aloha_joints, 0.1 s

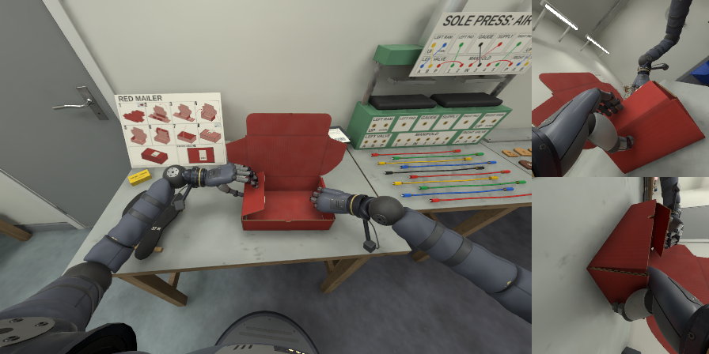R joints 35 56 -54 116 57 -35 -56, 527 -153 25, 71 2 -71, -3 100 0, 7, tips 13 34 125, 21 55 124, 4 57 124, -13 56 122, -28 55 109. L joints 23 38 -22 97 115 -61 -72, 502 108 93, 17 -69 -71, -8 70 -70, 56, tips 15 -11 125, 21 -82 125, 4 -82 125, -13 -82 121, -28 -85 110. Torso joints 632. Base. Head 6 46. Camera 128 9 545, 69 7 -72, 10 -99 0
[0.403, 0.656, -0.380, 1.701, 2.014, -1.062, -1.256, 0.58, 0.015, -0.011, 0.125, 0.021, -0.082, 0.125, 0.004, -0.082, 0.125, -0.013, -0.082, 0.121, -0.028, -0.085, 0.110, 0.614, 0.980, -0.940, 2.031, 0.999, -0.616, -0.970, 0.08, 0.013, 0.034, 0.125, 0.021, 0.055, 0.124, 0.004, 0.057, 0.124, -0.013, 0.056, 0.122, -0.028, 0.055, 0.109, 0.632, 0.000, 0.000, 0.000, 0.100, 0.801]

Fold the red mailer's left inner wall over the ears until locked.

[0.456, 0.703, -0.455, 1.774, 1.865, -1.009, -1.139, 0.58, 0.015, -0.011, 0.125, 0.021, -0.082, 0.126, 0.004, -0.083, 0.125, -0.013, -0.082, 0.121, -0.028, -0.085, 0.110, 0.591, 0.983, -0.946, 2.014, 0.986, -0.569, -0.995, 0.00, 0.015, 0.042, 0.123, 0.021, 0.053, 0.124, 0.004, 0.058, 0.124, -0.013, 0.054, 0.121, -0.028, 0.055, 0.109, 0.631, 0.000, 0.000, 0.000, 0.100, 0.801]
